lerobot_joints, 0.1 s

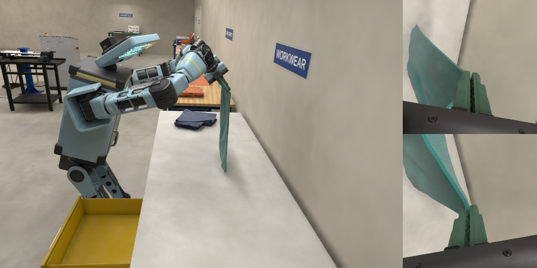R joints 122 22 -73 76 66 -92 -38, 645 -137 1288, 64 -1 -77, 77 -3 64, 3. L joints 114 19 -60 75 56 -97 135, 651 134 1284, 64 -1 -77, 77 -1 64, 2. Torso joints 478. Base. Camera 368 -1464 1614, 11 91 -39, 99 -10 5
{"right_j1.pos": 122.4, "right_j2.pos": 22.4, "right_j3.pos": -73.4, "right_j4.pos": 76.3, "right_j5.pos": 66.2, "right_j6.pos": -91.6, "right_j7.pos": -38.1, "right_grip.pos": 3, "left_j1.pos": 114.4, "left_j2.pos": 19.2, "left_j3.pos": -59.9, "left_j4.pos": 74.8, "left_j5.pos": 56.5, "left_j6.pos": -97.5, "left_j7.pos": 134.7, "left_grip.pos": 2, "t1.pos": 477.7, "forward.pos": 0.0, "left.pos": 0.0, "turn_left.pos": 0.0}

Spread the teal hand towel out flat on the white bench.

{"right_j1.pos": 120.5, "right_j2.pos": 24.7, "right_j3.pos": -74.1, "right_j4.pos": 82.3, "right_j5.pos": 66.3, "right_j6.pos": -92.3, "right_j7.pos": -34.6, "right_grip.pos": 4, "left_j1.pos": 112.2, "left_j2.pos": 21.8, "left_j3.pos": -61.2, "left_j4.pos": 81.3, "left_j5.pos": 57.4, "left_j6.pos": -98.1, "left_j7.pos": 138.5, "left_grip.pos": 0, "t1.pos": 478.0, "forward.pos": 0.0, "left.pos": 0.0, "turn_left.pos": 0.0}
